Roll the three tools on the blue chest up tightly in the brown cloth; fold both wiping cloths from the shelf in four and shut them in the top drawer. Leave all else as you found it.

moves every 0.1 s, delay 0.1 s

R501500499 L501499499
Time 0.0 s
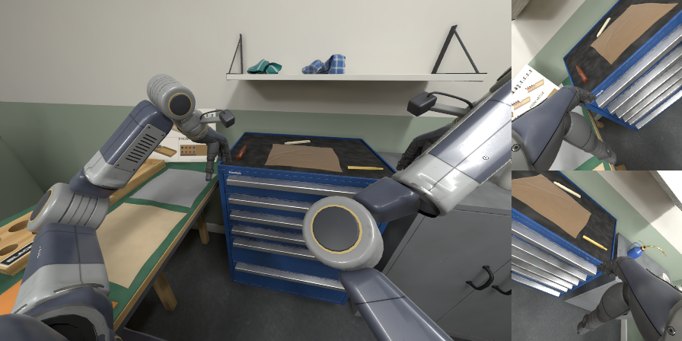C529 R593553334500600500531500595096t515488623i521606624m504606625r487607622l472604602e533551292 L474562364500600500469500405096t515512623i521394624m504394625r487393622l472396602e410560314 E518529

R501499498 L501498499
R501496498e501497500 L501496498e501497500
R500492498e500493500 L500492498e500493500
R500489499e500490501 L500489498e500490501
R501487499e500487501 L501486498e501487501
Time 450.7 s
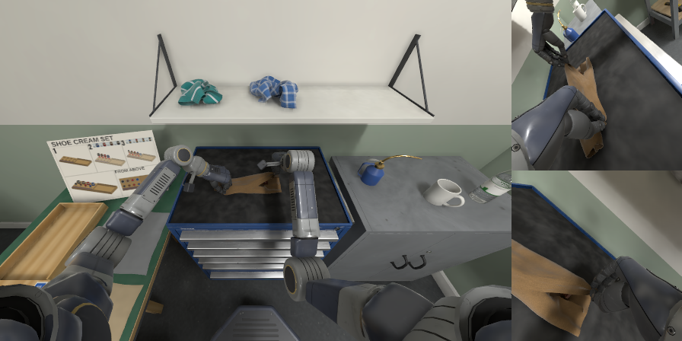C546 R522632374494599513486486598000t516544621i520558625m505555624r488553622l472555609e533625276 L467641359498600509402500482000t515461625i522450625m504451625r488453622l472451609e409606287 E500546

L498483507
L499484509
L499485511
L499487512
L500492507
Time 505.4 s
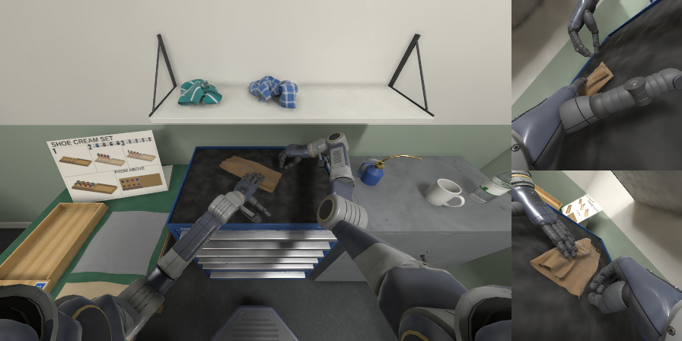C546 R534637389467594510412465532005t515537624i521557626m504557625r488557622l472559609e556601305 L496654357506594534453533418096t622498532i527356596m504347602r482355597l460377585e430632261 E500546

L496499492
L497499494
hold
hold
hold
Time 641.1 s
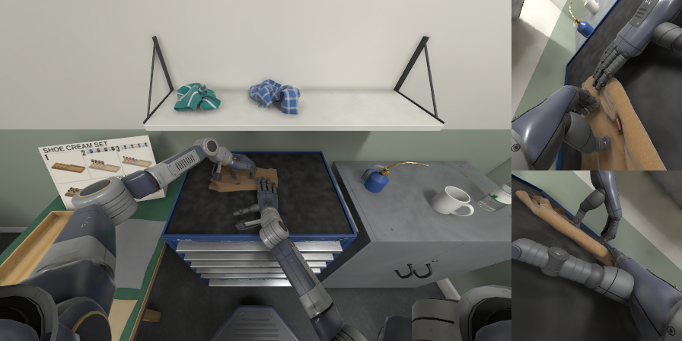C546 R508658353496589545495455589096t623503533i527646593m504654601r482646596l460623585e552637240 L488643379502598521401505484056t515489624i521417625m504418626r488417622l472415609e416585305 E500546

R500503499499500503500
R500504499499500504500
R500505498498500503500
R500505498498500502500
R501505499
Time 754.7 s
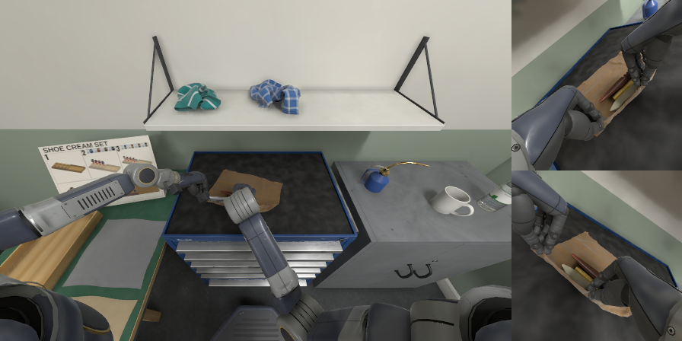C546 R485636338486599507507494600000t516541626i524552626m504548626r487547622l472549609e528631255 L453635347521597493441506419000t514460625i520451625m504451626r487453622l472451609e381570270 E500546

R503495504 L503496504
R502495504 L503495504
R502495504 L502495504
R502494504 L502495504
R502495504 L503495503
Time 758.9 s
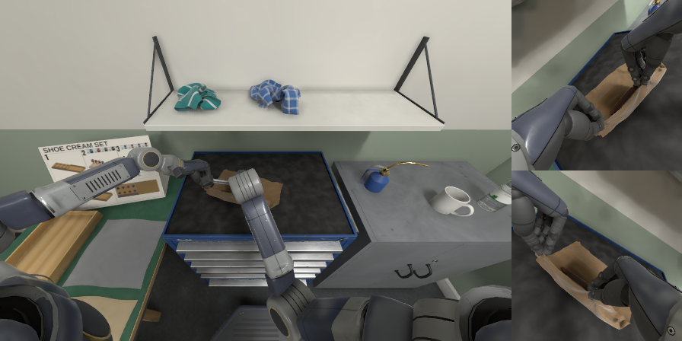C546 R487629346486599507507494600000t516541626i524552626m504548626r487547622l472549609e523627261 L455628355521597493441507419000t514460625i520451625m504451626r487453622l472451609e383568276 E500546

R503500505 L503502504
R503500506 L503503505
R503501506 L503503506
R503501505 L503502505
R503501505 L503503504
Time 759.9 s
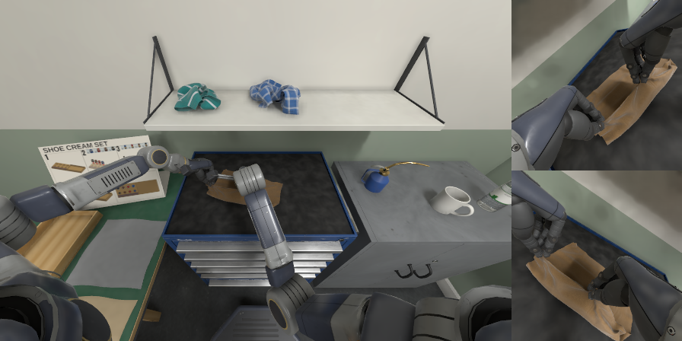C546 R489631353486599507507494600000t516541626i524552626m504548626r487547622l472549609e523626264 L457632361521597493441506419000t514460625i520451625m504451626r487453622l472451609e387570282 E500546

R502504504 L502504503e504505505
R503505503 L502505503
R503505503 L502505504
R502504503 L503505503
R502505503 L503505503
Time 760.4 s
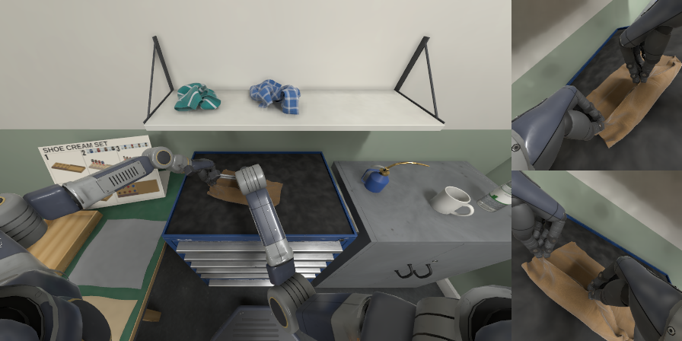C546 R489634355486599507507494600000t516541626i524552626m504548626r487547622l472549609e523626265 L458636364521597493441507419000t514460625i520451625m504451626r487453622l472451609e388573284 E500546

R502506502 L502505503
R502506502 L502505502
R502506501 L502505502
R502505501 L502505502
R502503500 L502503500
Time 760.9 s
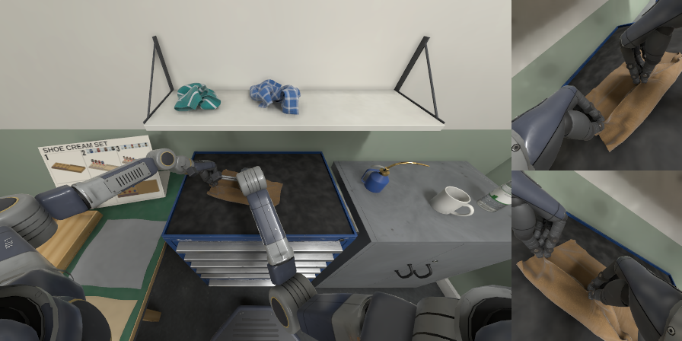C546 R490637357486599507507494600000t516541626i524552626m504548626r487547622l472549609e524627264 L459639366521597493441506419000t514460625i520451625m504451626r487453622l472451609e390575286 E500546

hold
R501499499
L500499499
hold
R501500500 L501501500
R501501500 L502503500
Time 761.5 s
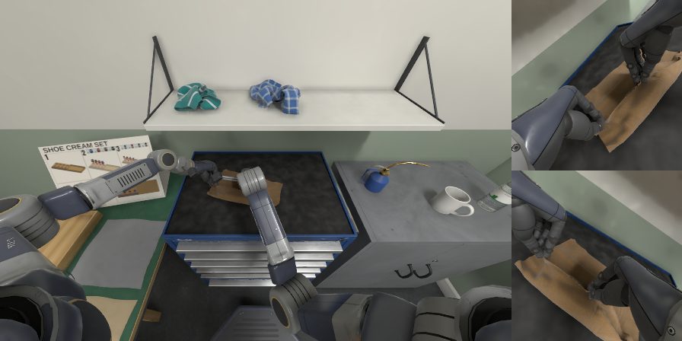C546 R490638357486599507507494600000t516541626i524552626m504548626r487547622l472549609e524627264 L458639366521597493441507419000t514460625i520451625m504451626r487453622l472451609e390576286 E500546

R502501501 L502504500
R502502501 L501504500
R502501501 L501504500
R502501500 L502504500
hold
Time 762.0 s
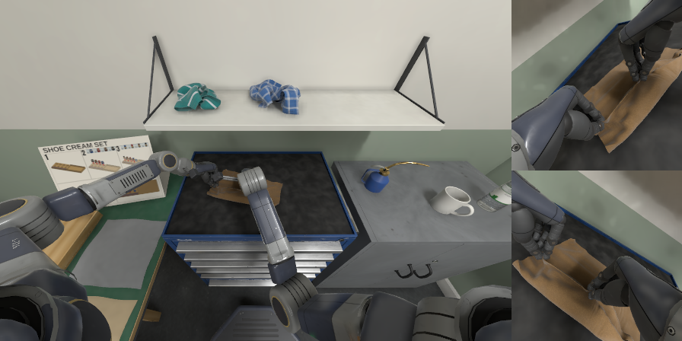C546 R490638358486599507507494600000t516541626i524552626m504548626r487547622l472549609e525627265 L459642367521597493441507419000t514460625i520451625m504451626r487453622l472451609e391578286 E500546

hold
hold
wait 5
R501501501 L502499500
R501501503t501517494i496491496m500498497r500503500l500503500 L503499502t502486495i500506498m501502498r500496500l499496500
R502501504t500502498i498501499m500509500r500508500l501507500 L504500503t501499498i501494500m500492499r500492500l498488501
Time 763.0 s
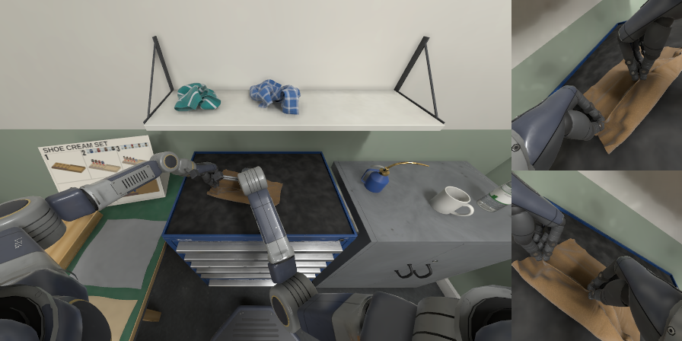C546 R490639359486599507507494600000t516541626i524552626m504548626r487547622l472549609e524626266 L459642367521598493441507419000t514460625i520451625m504451626r487453622l472451609e392578287 E500546

R501501505t500490498i498511499m500515499r499519502l499518501 L504500503t501509499i501486500m500490498r499481502l499486500
R501502504t500487499i499511499m501515500r500515501l500514500 L504499503t501511500i500485500m500489499r500486501l501486500
R501504502t501485499i498511499r500508499l500507499 L503499501t501512501i500487500m500490500r500492499l502493499
R502506501t500488499i499505500r501502498l501503499 L502500500t500505501i500495500r501498499l501496500
R502508500t500489500i499501500 Lt500501500l500498500
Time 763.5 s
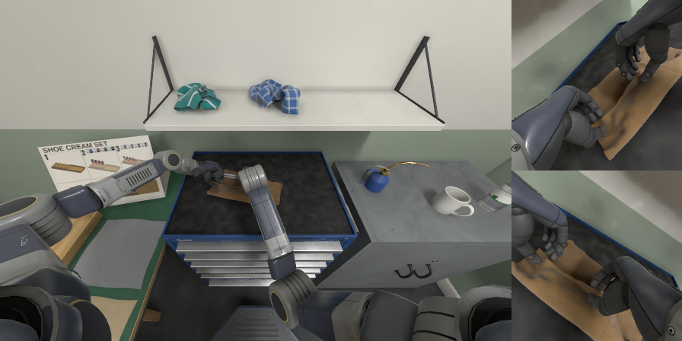C546 R491640361486599507507494600017t516533623i521565625m504565625r487564622l472564609e524626266 L460643369521597493441506419020t515471624i521435625m504437625r487436622l473435609e393578288 E500546

R501508500t499491501m500499500r500501500 L501500500i500502500r500499500
R501508499i500499500m500499500
Li500501500
R501505498t498494502
R501503498500500499500t498495502
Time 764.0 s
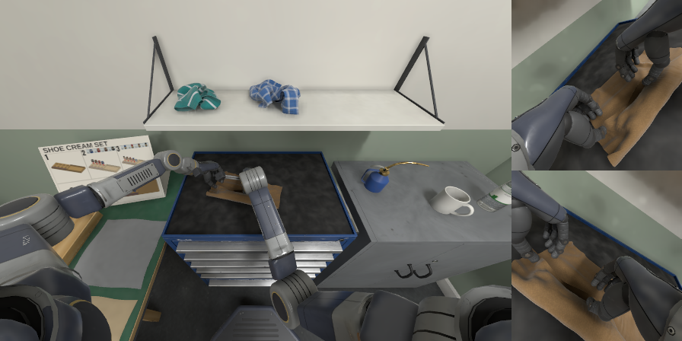C546 R491642362486599507507494600022t516527623i521564625m504564625r487565621l473567609e525626266 L460643369521597493441507419020t515471624i521436625m504435625r487435622l472433609e393579288 E500546

R501503498
Rt499497502
Rt499499501
Rt500501501
Rt500503500
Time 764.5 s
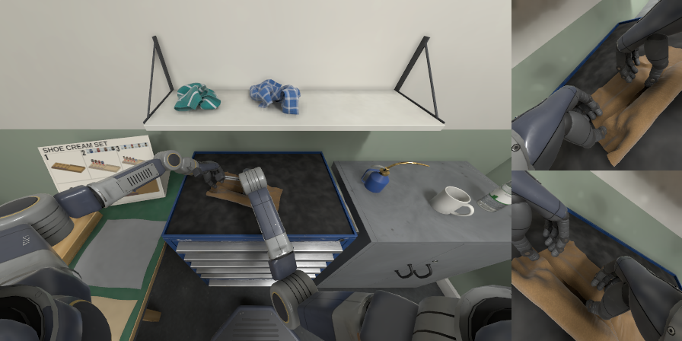C546 R491643362487599507507494600025t514524625i521564625m504564625r487565621l473567609e525626266 L460643369521597493441507419020t515471624i521436625m504435625r487435622l472433609e393579288 E500546

hold
Rt501503499
Rt501503499
hold
hold
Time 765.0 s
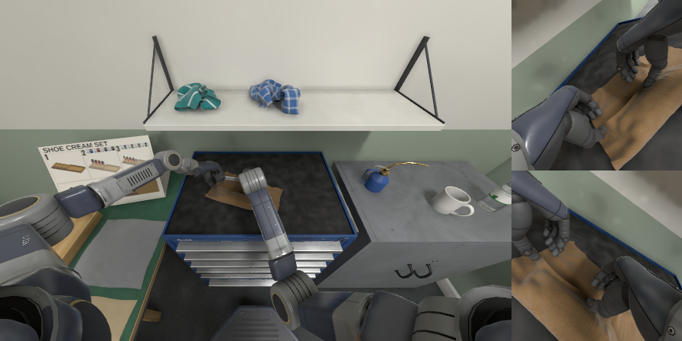C546 R491643362487599507507494600021t515529625i521564625m504564625r487565621l473567609e525626266 L460643369521597493441507419020t515471624i521436625m504435625r487435622l472433609e393579288 E500546

R502492501t500498500i500503500m500503500r500503500l500503500 L501494500t500503500i500497500m500497500r500497500l500497500
R504485502t500497500 L502488501e501491504
R507484502 L504487504m500498500
R510486501 L506490506
R514491500500502499500 L507493507501499501500
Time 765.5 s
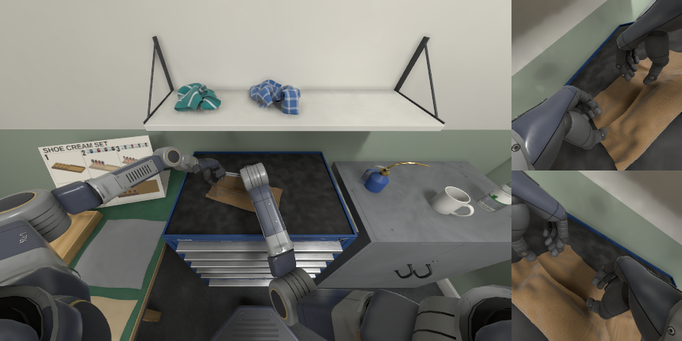C546 R493638363487599507507494600026t515526624i521567625m504567625r487568621l473569609e524625268 L461639371521597493441507419025t515473624i521433625m504433625r487432622l472430609e394575290 E500546

R517497501499503498500e498499501 L507497507502497503500
R518499501499503498500 L506499507501496503500
R518499500500503499500 L505498507501497503500
R518500500500503498500 L505499507502497503500
R518500500500503498500 L506499507502497503500
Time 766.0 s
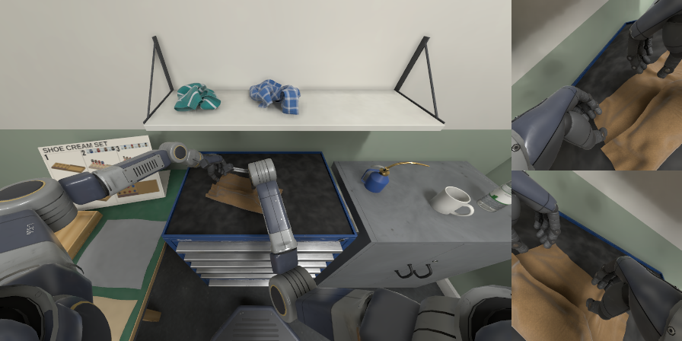C546 R502636364490599507512494599026t515526624i521567625m504567625r487568621l473569609e525625268 L464638376517599496445506416026t515473624i521433625m504433625r487432622l472430609e397571295 E500546

R518500500500503499500 L505498507501496503500
R518500500499503499500 L506498507501496502500
R518500500499503498500 L506499507502497502500
R518499500500502498500 L505499508502497503500
R518499499500502499500 L504499508501496503500e511490510
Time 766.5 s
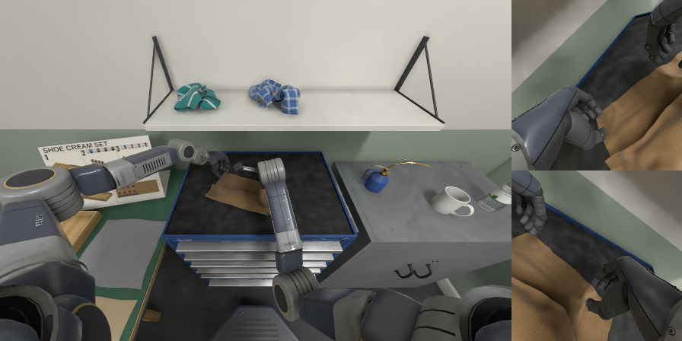C546 R511637364494600506517495598026t515526624i521567625m504567625r487568621l473569609e527626269 L466638380512599499451505413026t515473624i521433625m504433625r487432622l472430609e401567299 E500546

R518500499500502499500 L505499508501496503500
R518501499500502499500 L505499508502497503500
R517500499500502499500 L505499507502497503500
R511499499 L503499504
hold
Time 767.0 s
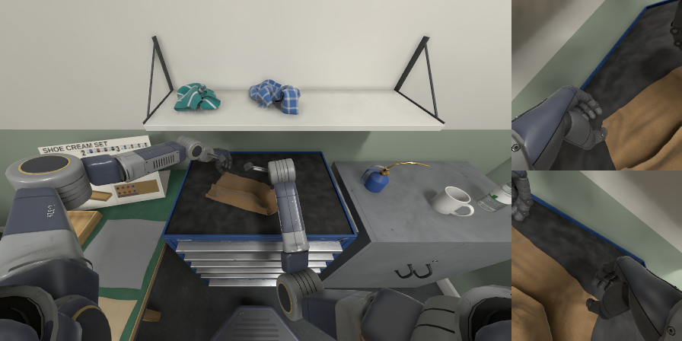C546 R521637364496600506521495598026t515526624i521567625m504567625r487568621l473569609e529627269 L468638385507600502456505410026t515473624i521433625m504433625r487432622l472430609e406564303 E500546

hold
hold
hold
R496498496t500496500i500504500m500504500r500504500l500504500 L503499497501507501500t500504500i500496500m500496500r500496500l500496500
R492495492t500488500i500512500m500513500r500512500l500511500 L506500495503514502500t500510500i500490500m500490500r500490500l500490500
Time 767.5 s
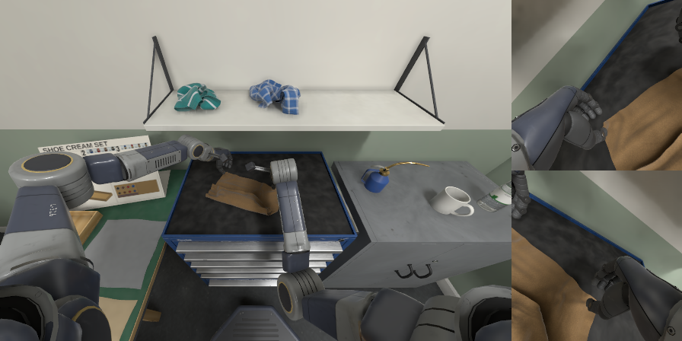C546 R521637364496600506521495598026t515526624i521567625m504567626r487568621l473569609e529627268 L468638386507600502455505411026t515474624i521433625m504433625r487432622l472430609e406565303 E500546

R491494491t500480500i500520500m500516500r500520500l500520500 L506500494503516502500
R491495491t500475500i500525500m500521500r501519501l500522497 L506500494503516502500
R490495491t500478500i500519500m500521500r500520500l500518495 L507500495503516502500
R490495491i500512500m500517500r500514499l500510496 L507500495503517502500e503512500
R490496492i500506500r500509499 L507500494503517502500
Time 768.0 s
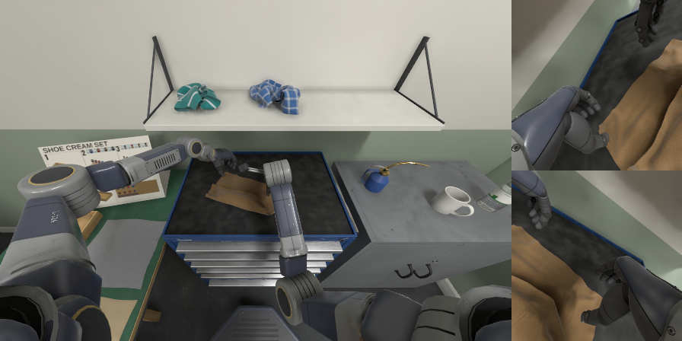C546 R515634360496600506521495598084t515497625i521596626m504595626r488595622l473594607e527627267 L471638383504600506430507429045t515483624i521423625m504423625r487422622l472420609e405572301 E500546

R490496492l499505498 L507500494502516502500
R490497492 L507501495502516502500
R490498492 L506500495503516502500
R490499492499501501500 L506500494503516502500
R490500493497502501500 L507500494503516503500
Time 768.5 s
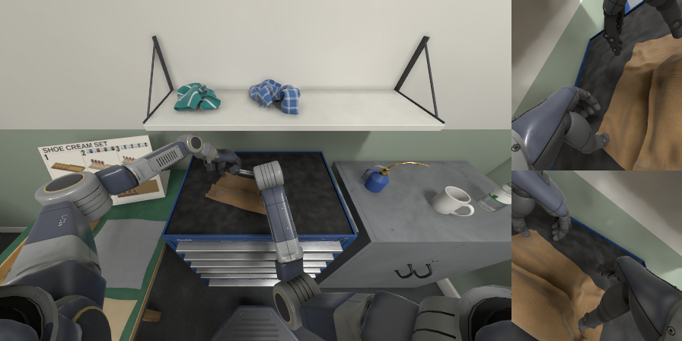C546 R509633356496600506521495598092t515494625i521600626m504601626r488601621l472600605e526627265 L474638381503599510411507455045t515483624i521423625m504423625r487422622l472420609e408578302 E500546

R489500493497502501500 L507501495503516503500e510502506
R489499493498502502500 L506500495503516502500e510502506
R489499493497502502500 L506500495503517502500e512503507
R489499493497501502500 L506500494502516502500
R489500493497501502500 L507500495502516502500
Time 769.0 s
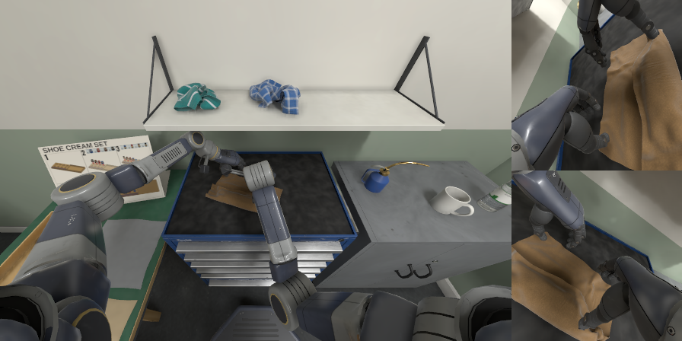C546 R502633352493600501525501597092t515494625i521600626m504601626r488601621l472600605e523626266 L477639379503599515401505486045t515483624i521423625m504423625r487422622l472420609e413579305 E500546

R490500493498502502500 L506500495503515502500
R490500493498502502500 L507501494502509501500
R489500493497502502500 L507501494
R488499494497502502500 L507502494
R488499494498501502500 L506503494
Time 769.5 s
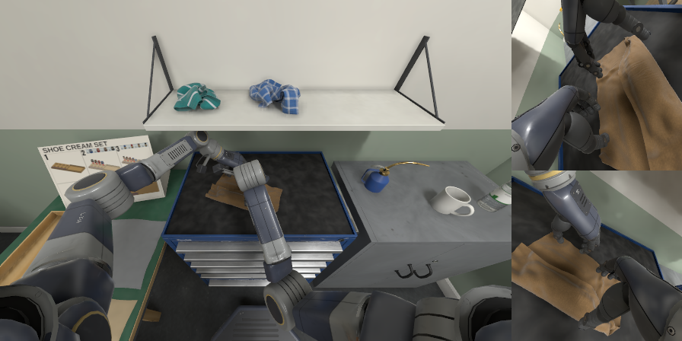C546 R495633349489599496528507596092t515494625i521600626m504601626r488601621l472600605e520624266 L481640377504598517400503504045t515483624i521423625m504423625r487422622l472420609e415581306 E500546

R489500494498501502500 L506503495
R489500494497502502500 L506504495
R489500495497502502500 L507505496
R489500495498502502500 L506505497
R489501494498502502500 L504506497
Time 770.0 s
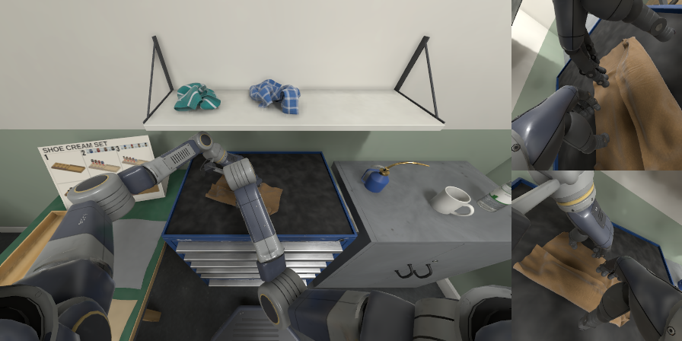C546 R488633346485599492531513594092t515494625i521600626m504601626r488601621l472600605e517622266 L484643375504598517400503503045t515483624i521423625m504423625r487422622l472420609e416582306 E500546

R490500494498501501500e492495499 L503506497e503500502
R494500497 L502503498
hold
hold
R502499499
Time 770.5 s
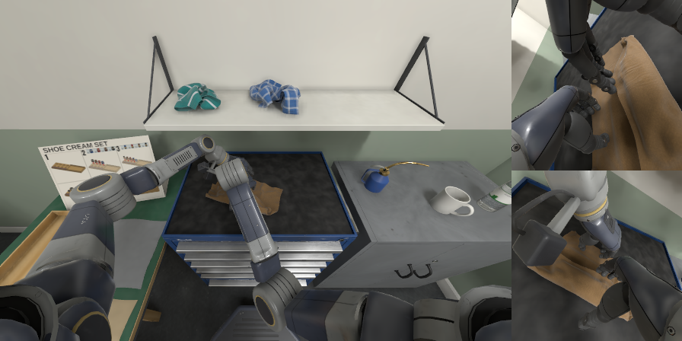C546 R484634345484598490532515594092t515494625i521600626m504601626r488601621l472600605e515621266 L485644375504598517400503503046t515484624i521423625m504423625r487422622l472420609e416582306 E500546

hold
hold
R500501499
R500503498
R501504498 Lt501500501
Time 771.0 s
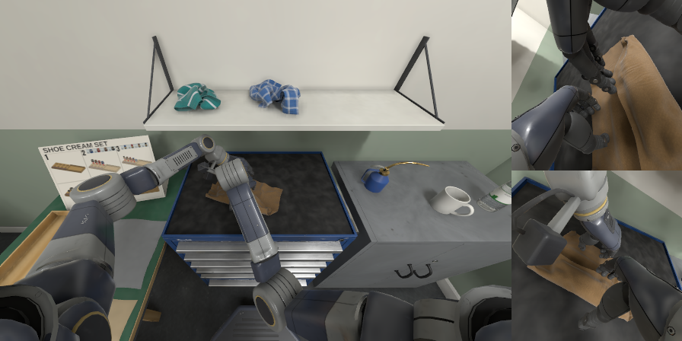C546 R484634345484598490532515594092t515494625i521600626m504601626r488601621l472600605e515621265 L485644375503598517400503503046t515484624i521423625m504423625r487422622l472420609e416582306 E500546

R501504498500501501500
R501504498
R501504498
R500504499
R500504499
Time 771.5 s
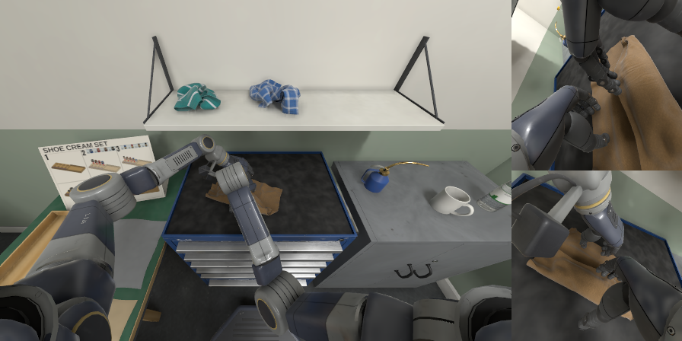C546 R484637344483598490533515593092t515494625i521600626m504601626r488601621l472600605e516622264 L485644375503598517400503503046t515484625i521423625m504423625r487422622l472420609e416582306 E500546

R501504498 Lt501500500
R501504498
R500503498 Lt501500499
R500503497
R500503497 L501501499500500500500
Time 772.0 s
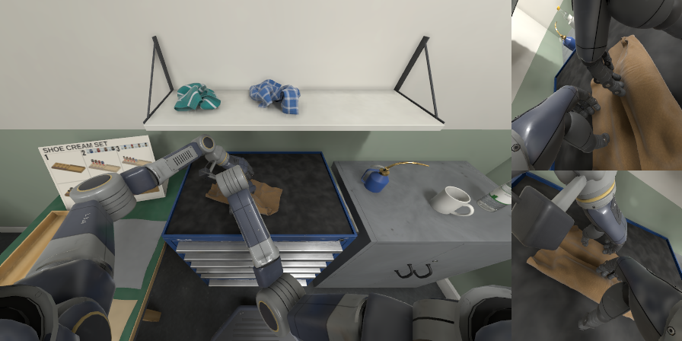C546 R484639343483598490533515593092t515494625i521600626m504601626r488601621l472600605e517623263 L485644375503598517400503503046t515484624i521423625m504423625r487422622l472420609e416582306 E500546

R500501496
R500501495
R500501495m500499500
R500500496
Ri500499500m500498500
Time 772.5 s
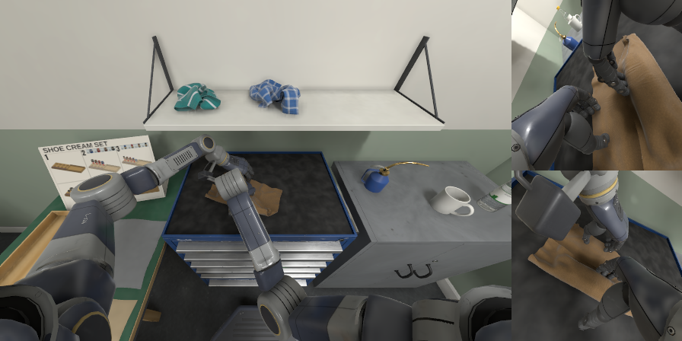C546 R483640342483598490533515593093t515494625i521601625m504601625r488601621l472600605e517624262 L485644375503598517400503503046t515484624i521423625m504423625r487422622l472420609e417582306 E500546

Lt500500501
Li500499500
Ri500499500
R501500498m499498500
R500500497 L500501499t500499500
R500500497i500499500
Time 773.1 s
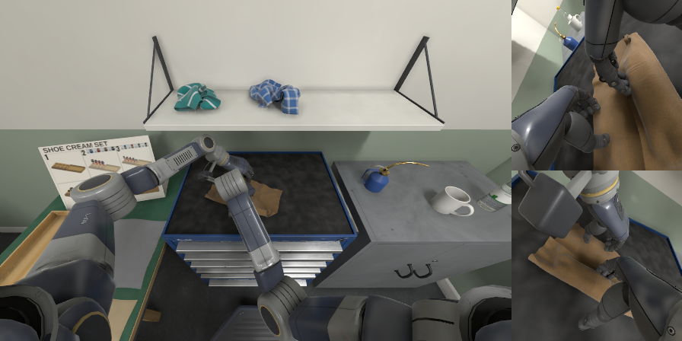C546 R483640341483598490533515593092t515494625i521600625m504600625r488601621l472600605e517624262 L485644375503598517400503503046t515484625i521422625m504423625r487422622l472420609e417582306 E500546

R500500497
R500500496m500499500
R500500496
hold
hold
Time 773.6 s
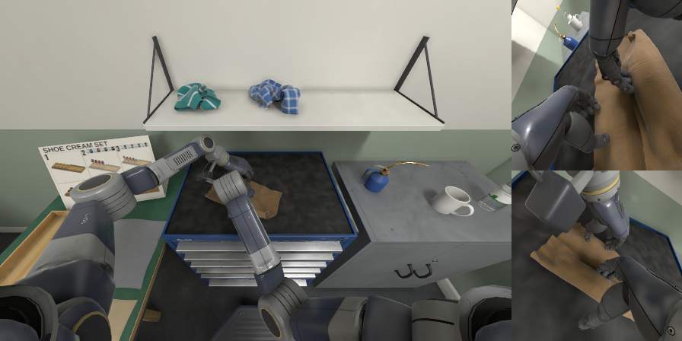C546 R483640340483598490533515593092t515494625i521601625m504600625r488601621l472600605e518624261 L485644375503598517400502503046t515484625i521422625m504423625r487422622l472420609e417582306 E500546

hold
L501501499500500502500
Ri500499501m501500500 L501502499500500503500
L501502499500500502500
hold
R501500499500498500500 L499502500500499501500
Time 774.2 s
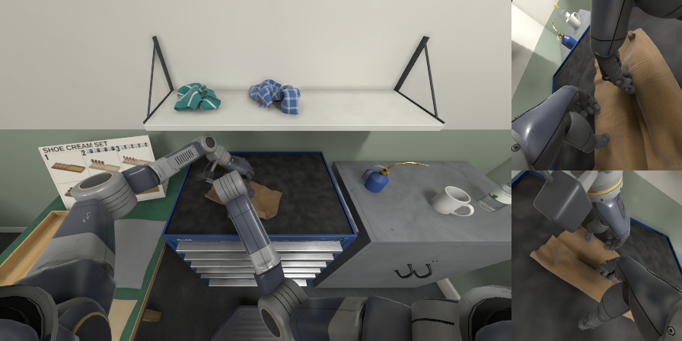C546 R483640340483598490533515593092t515494625i521601626m504600625r488601621l472600605e518624261 L485644375501598517400500503045t515483625i521423625m504423625r487422622l472420609e417581307 E500546

R501500499499497500500i500498500 L498502500500498501500
R501500499499497500500 L498502501500497501500i500500501
R501500499500498500500 L497502501500497501500
R502500499500498500500 L497502501501497501500
R502499499500497500500 L497503502501497501500
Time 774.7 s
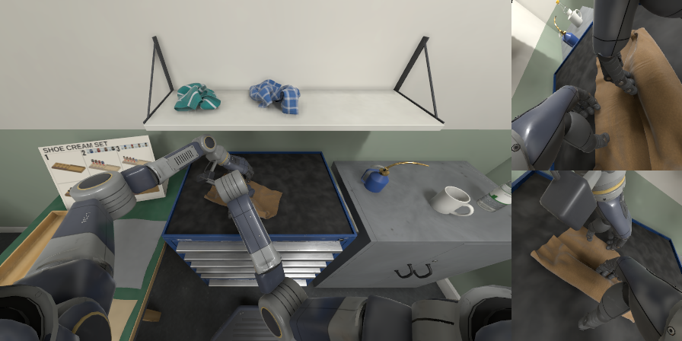C546 R483640340484598489528515595092t515494625i521600625m505600625r488601621l472600605e518625261 L484644375500599517400500499046t515483625i521421626m504423625r487422622l472420609e416581306 E500546

R502499499500497500500 L497503502500497501500i499502500
R501500499500497500500 L497503502500497501500
R501500499500497500500 L497503501500497501500
R502500499500498500500 L497502501500497502500i500503499
hold
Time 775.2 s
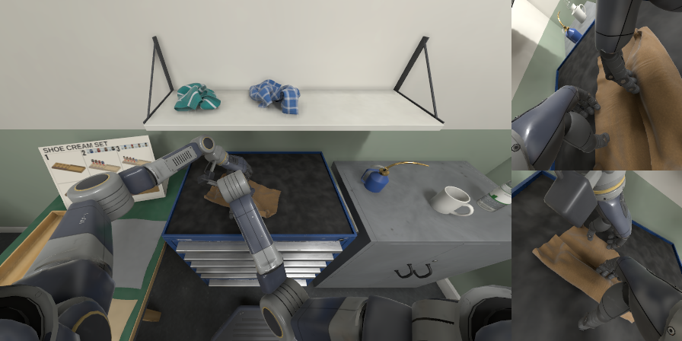C546 R483640340485598488523515596092t515494625i521600625m505600625r488601621l472600605e519625261 L483644376500599517400501494046t515483625i521422626m504423625r487422622l472420609e415581306 E500546

hold
hold
hold
Ri499499501 L499502500
hold
R500501499 Li499501501
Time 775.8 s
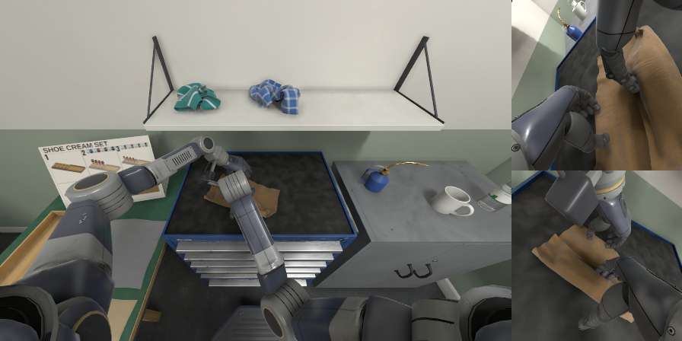C546 R484640340485598488523515596092t515494625i521601626m505600625r488601621l472600605e519625261 L483644376499599517400500493045t515483625i521423625m504423625r487422622l472420609e415581306 E500546

Ri500498500
hold
Ri500498500
Ri500498500m499500500 Li499500500
hold
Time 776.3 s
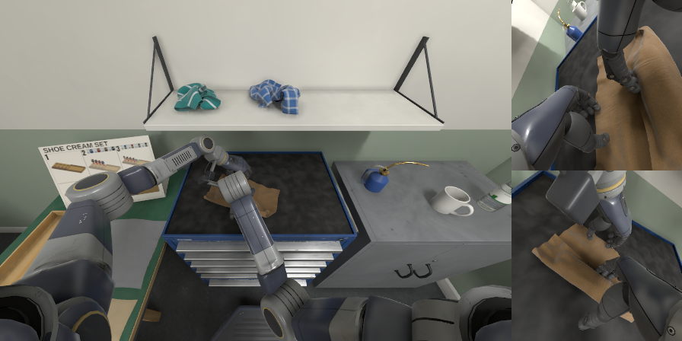C546 R483640340485598488523515596092t515494625i521601625m505600625r488601621l472600605e519625261 L483644376499599517400500494045t515483625i521424626m504423625r487422622l472420609e415581306 E500546

Li500499500
R500500498
R500500497i501498500
R500500496
Li500499500
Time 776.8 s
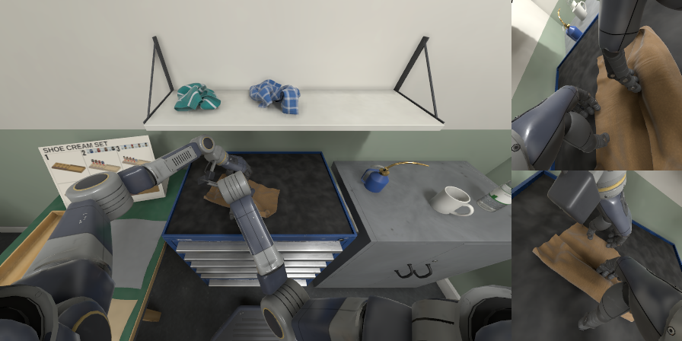C546 R483640339485598488523515596092t515494625i521601625m504600625r488601621l472600605e519626261 L482644376499599517400500494045t515483625i521423625m504423625r487422622l472420609e415581306 E500546

R500500497
R500500496i500497501
R500501496
Ri500496502
Rm501499501
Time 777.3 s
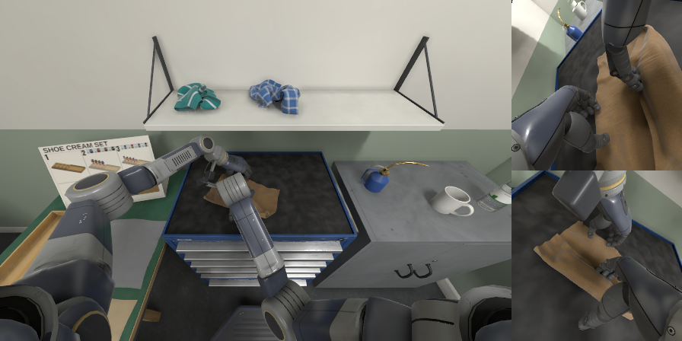C546 R483640338485598489523515596093t515494625i521602624m504601625r488601621l472600605e520626260 L482644376499599517400500493045t515483625i521423625m504423625r487422622l472420609e415581306 E500546

hold
Ri500494502 Li500499500
hold
Ri499494501
Ri499493501m500499500
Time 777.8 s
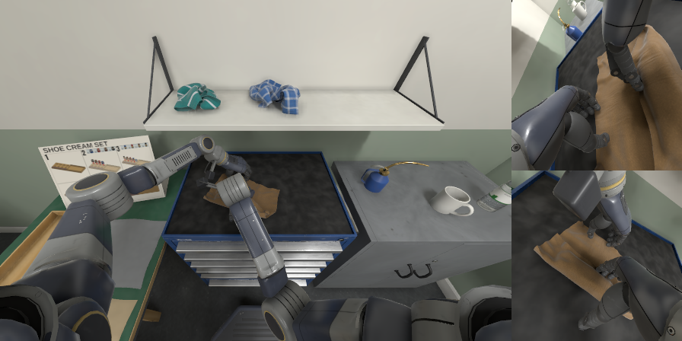C546 R483640338485598489523515596093t515494625i521602626m504601626r488601621l472600605e520626260 L482644376499599517400500493045t515483625i521423625m504423625r487422622l472420609e415581306 E500546

Li500498501
hold
Li499498501
hold
hold
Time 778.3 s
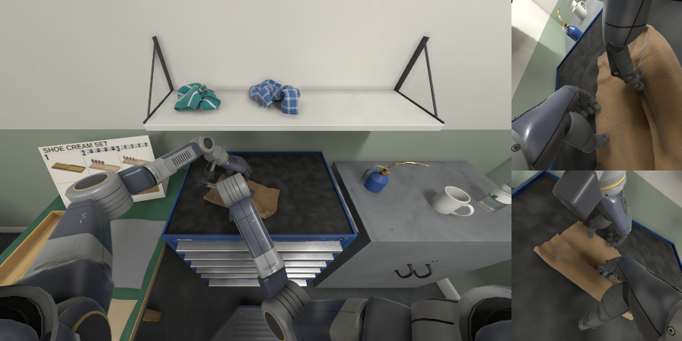C546 R483640338485598489523515596092t515494625i521601625m504600626r488601621l472600605e520626260 L482644376499599517400500493045t515483625i521423626m504423625r487422622l472420609e415581306 E500546

R500501497i500493501
R500501496
R500501496
R500501496 Li500498500
R499502495
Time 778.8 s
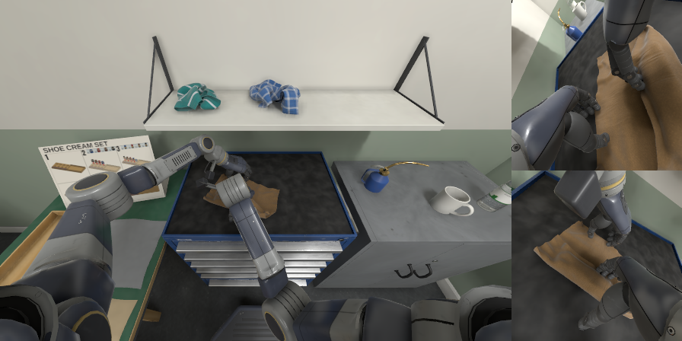C546 R483640337485598489523514596092t515494625i521601625m504601626r488601621l472600605e520626260 L482644376499599517400500494045t515483625i521423626m504423625r487422622l472420609e415581306 E500546

R499502495
R500502495i499492502m499499499
R500502495
hold
Ri500493502m500499500
